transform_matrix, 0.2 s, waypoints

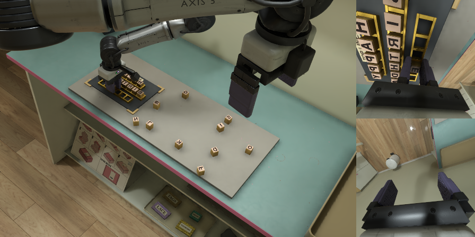R 607 6 688, 0 0 -100, 0 100 0, 94. L -120 207 47, 0 0 -100, 17 -98 0, 22. Base. Camera 825 -394 1082, -47 48 -74, 67 74 6
right matrix: -1.000 0.000 0.000 0.607 0.000 1.000 0.000 0.006 0.000 0.000 -1.000 0.688; gripper: 0.094
left matrix: 0.985 0.175 -0.001 -0.120 0.175 -0.985 0.000 0.207 -0.001 0.000 -1.000 0.047; gripper: 0.022
base: 0.000 0.000 0.000

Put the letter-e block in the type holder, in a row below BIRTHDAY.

right matrix: -1.000 0.000 0.000 0.607 0.000 1.000 0.000 0.007 0.000 0.000 -1.000 0.689
left matrix: 0.985 0.175 0.000 -0.120 0.175 -0.985 0.001 0.207 0.000 0.000 -1.000 0.046; gripper: 0.030
